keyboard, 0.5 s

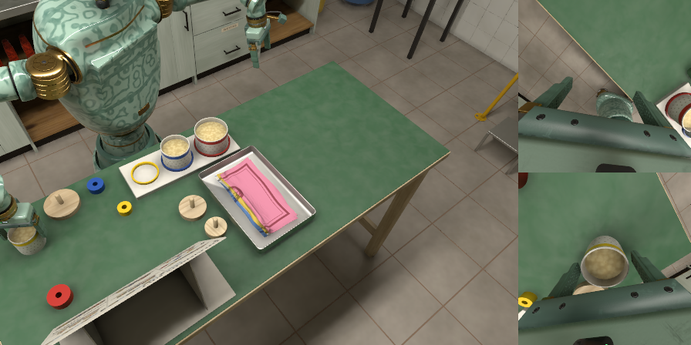R -593 1007 530, -1 100 1, -99 -1 -11, 91. L 53 889 1203, 17 98 -6, -34 0 -94, 110. Base. Camera 1905, 4 80 60, 100 -5 0

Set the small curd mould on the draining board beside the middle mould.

R> f17 s1 x3
